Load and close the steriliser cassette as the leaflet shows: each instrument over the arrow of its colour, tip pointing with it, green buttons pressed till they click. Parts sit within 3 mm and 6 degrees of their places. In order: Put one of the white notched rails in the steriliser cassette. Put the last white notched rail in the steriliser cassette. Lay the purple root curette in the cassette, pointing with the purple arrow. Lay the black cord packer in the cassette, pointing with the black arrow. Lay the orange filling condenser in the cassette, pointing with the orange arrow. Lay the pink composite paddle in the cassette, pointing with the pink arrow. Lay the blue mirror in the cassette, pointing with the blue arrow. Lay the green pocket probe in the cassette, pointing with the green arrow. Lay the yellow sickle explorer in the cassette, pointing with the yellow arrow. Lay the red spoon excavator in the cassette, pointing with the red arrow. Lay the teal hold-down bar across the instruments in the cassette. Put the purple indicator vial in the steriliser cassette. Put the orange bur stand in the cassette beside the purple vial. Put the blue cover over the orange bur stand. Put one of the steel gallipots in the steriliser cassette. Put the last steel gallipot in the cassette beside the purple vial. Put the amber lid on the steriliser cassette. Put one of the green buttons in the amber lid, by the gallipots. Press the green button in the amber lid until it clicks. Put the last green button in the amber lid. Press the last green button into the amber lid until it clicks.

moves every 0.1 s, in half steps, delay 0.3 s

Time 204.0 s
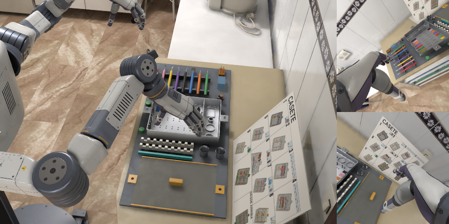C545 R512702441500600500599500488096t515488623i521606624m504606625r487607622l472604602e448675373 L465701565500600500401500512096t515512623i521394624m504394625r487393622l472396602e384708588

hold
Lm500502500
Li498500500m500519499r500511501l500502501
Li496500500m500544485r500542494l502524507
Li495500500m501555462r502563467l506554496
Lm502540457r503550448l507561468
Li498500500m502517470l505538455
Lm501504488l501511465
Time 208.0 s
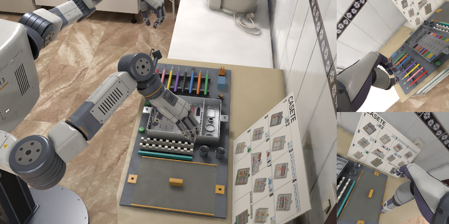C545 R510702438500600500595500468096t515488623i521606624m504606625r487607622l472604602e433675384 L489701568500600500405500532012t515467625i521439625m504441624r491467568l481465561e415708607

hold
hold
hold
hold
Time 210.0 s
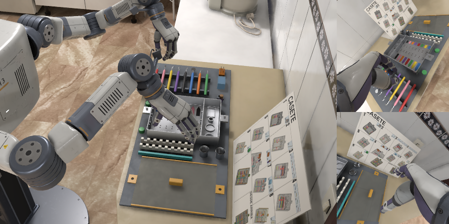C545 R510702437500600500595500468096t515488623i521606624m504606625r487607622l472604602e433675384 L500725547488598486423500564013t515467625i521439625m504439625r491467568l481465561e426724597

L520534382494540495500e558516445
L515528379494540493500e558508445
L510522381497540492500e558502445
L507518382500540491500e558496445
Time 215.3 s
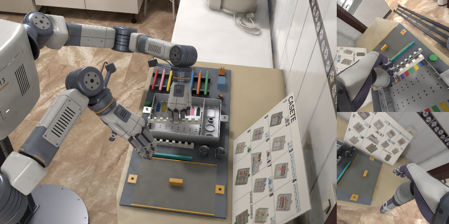C545 R478702421501600500595499468096t515488623i521606624m504606625r487607622l472604602e415677359 L512746491506600502517497599003t516462625i522443625m505445623r491467568l481465561e461719568

R436500467
R454500475
R475500487
hold
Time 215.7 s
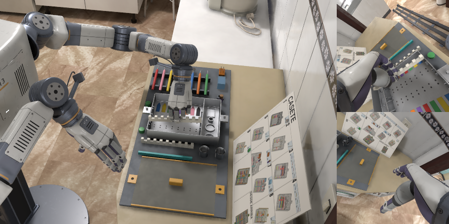C545 R460702412501600500595499468096t515488623i521606624m504606625r487607622l472604602e400678348 L512746492506600503517496598003t516462625i522443625m505445623r491467568l481465561e461719569

hold
hold
hold
L501500498506502501500
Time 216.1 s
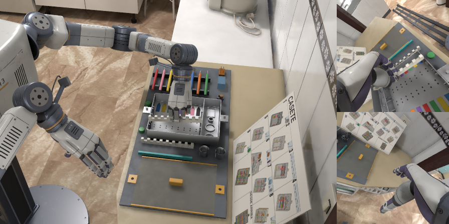C545 R454702408500600500595500468096t515488623i521606624m504606625r487607622l472604602e394679345 L512746492506600503517496598003t516462625i522443625m505445623r491467568l481465561e461718569

L502504496511502500500
L502514496510502502500
L501522498
L500526500e497502501
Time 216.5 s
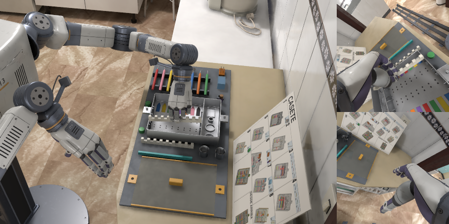C545 R454702408500600500595500468096t515488623i521606624m504606625r487607622l472604602e395678345 L512747492506600504517495598003t516462625i522443625m505445623r491467568l481465561e461718568

L502524501
L500516500
L497510501
L498506499500500504500
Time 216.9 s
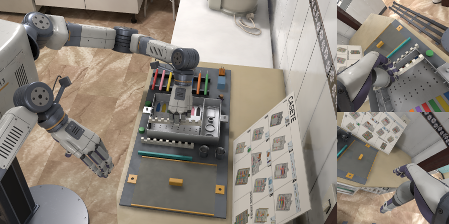C545 R454702408500600500595500468096t515488623i521606624m504606625r487607622l472604602e395678345 L512750492505600509518491598003t516462625i522443625m505445623r491467568l481465561e462719567

L500508500500500509500
L503512499501500512500
L502516501500500511500
L502520501485500509500
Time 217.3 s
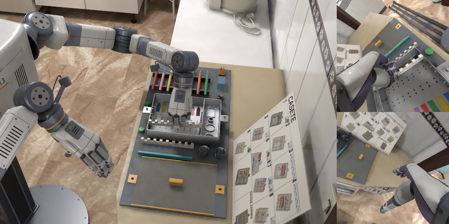C545 R454702408500600500595500468096t515488623i521606624m504606625r487607622l472604602e395678345 L512753492504600508518491598003t515462625i522443625m505445623r491467568l481465561e462719567

L502524505472500509500
L503526508464498508500
L501524507462498507500
L501516507469498506500
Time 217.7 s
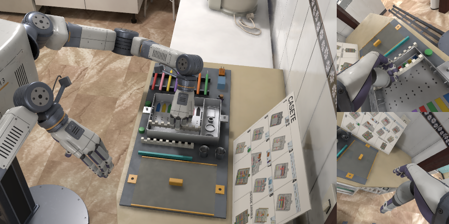C545 R454702408500600500595500468096t515488623i521606624m504606625r487607622l472604602e395678345 L512756492497600505519495598003t515462625i522443625m505445623r491467568l481465561e462720565

L502510505479498502500
hold
L502502501496500500500
hold
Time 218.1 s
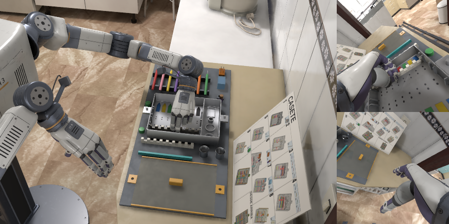C545 R454702408500600500595500468096t515488623i521606624m504606625r487607622l472604602e395678345 L512760492492598481518520596003t515462624i522443625m505445623r491467568l481465561e457726568

hold
Lt501505500i500497500m500497500
Lt502504499
Li499497500m501497500
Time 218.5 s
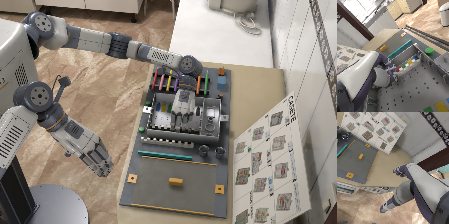C545 R454702408500600500595500468096t515488623i521606624m504606625r487607622l472604602e394678345 L512760492492597477517524595003t515462624i522443625m505444623r491467568l481465561e456727568

Lt501505500i500497500m501497500
Lt499503501i500499500m500496500
Lt499501501m499498501
Lt499499500m499501501
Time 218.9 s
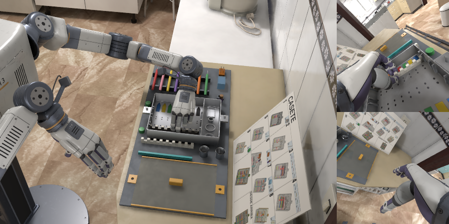C545 R454702408500600500595500468096t515488623i521606624m504606625r487607622l472604602e395678345 L513761492492597477517524595010t517465624i522440625m505441623r491467568l481465561e456727568

Lt499499500i499501500
Lm499501501
hold
hold
L498478499503500499500
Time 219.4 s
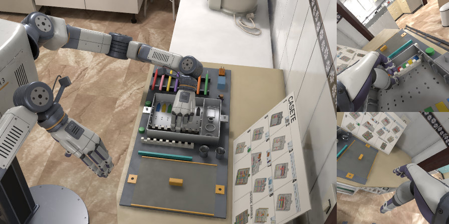C545 R454702408500600500595500468096t515488623i521606624m504606625r487607622l472604602e395678345 L513761492492597477517524595013t515467624i521439625m505440624r491467568l481465561e456727568

L497456497507500499500
L494442484524498495500
L488450468541496492500
L481466450551496488500
L477484439554496487500
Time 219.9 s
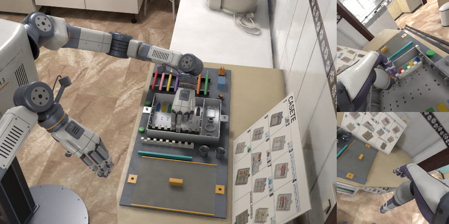C545 R454702408500600500595500468096t515488623i521606624m504606625r487607622l472604602e395678345 L512757492492597479517523596013t515467624i521439625m504439625r491467568l481465561e457726569

L478498437551496488500
L479504444544496489500
L482510457535496491500
L487510470525498494500
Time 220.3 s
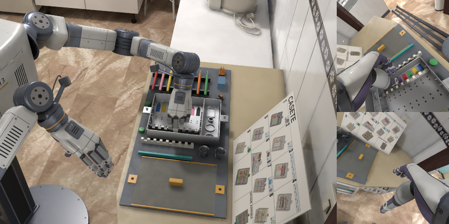C545 R454702408500600500595500468096t515488623i521606624m504606625r487607622l472604602e395678345 L509750485499599510515490598013t515467624i521439625m504439625r491467568l481465561e465719562

L494506484514500498500
hold
hold
hold
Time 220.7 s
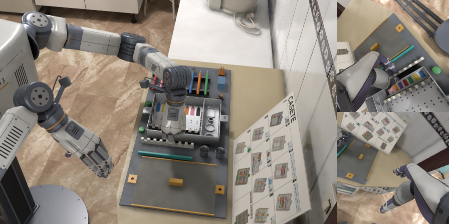C545 R454702408500600500595500468096t515488623i521606624m504606625r487607622l472604602e395678345 L506751477504593535511465593013t515467624i521439625m504439625r491467568l481465561e470716550

L499528502
L498554499e492516507
L497562501
L500542500
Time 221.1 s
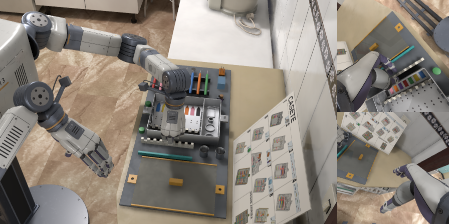C545 R454702408500600500595500468096t515488623i521606624m504606625r487607622l472604602e395678345 L506751476505593538512462592013t515467624i521439625m504439625r491467568l481465561e471716548

L500522500
L500508500
L500502500
hold
